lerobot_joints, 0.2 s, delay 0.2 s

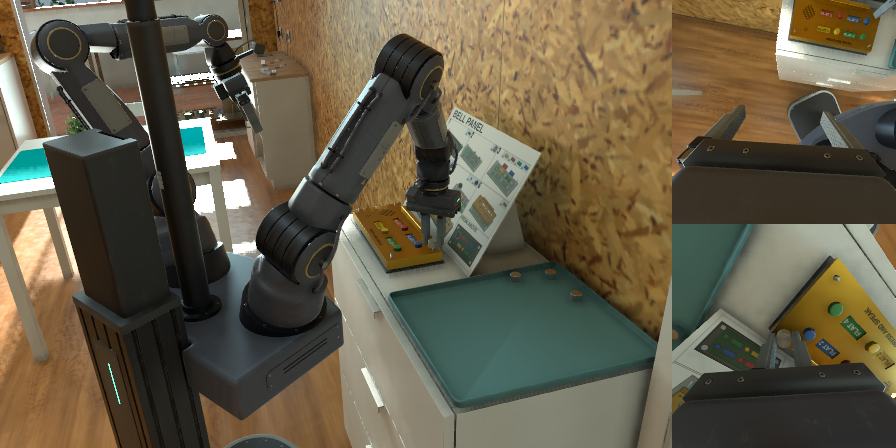R joints 2 34 5 102 -31 49 -167, 468 -211 871, 0 0 -100, -18 98 0, 22. L joints 1 -15 13 111 -11 72 -19, 336 212 1123, 27 -15 -95, -50 -86 0, 110. Torso joints 487. Base. Camera -556 -875 1493, 66 62 -43, 66 -75 -7
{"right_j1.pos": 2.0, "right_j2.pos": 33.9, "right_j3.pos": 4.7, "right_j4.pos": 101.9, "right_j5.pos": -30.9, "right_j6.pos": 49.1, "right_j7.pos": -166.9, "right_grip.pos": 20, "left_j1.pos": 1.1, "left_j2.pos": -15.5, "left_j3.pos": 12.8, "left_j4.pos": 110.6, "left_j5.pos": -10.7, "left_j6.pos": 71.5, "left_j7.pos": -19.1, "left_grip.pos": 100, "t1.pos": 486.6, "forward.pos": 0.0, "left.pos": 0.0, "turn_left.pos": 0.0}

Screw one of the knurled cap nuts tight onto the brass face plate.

{"right_j1.pos": 2.1, "right_j2.pos": 35.0, "right_j3.pos": 4.4, "right_j4.pos": 102.1, "right_j5.pos": -31.4, "right_j6.pos": 47.8, "right_j7.pos": -166.4, "right_grip.pos": 0, "left_j1.pos": 1.1, "left_j2.pos": -15.4, "left_j3.pos": 12.8, "left_j4.pos": 110.6, "left_j5.pos": -10.7, "left_j6.pos": 71.5, "left_j7.pos": -19.1, "left_grip.pos": 100, "t1.pos": 486.6, "forward.pos": 0.0, "left.pos": 0.0, "turn_left.pos": 0.0}
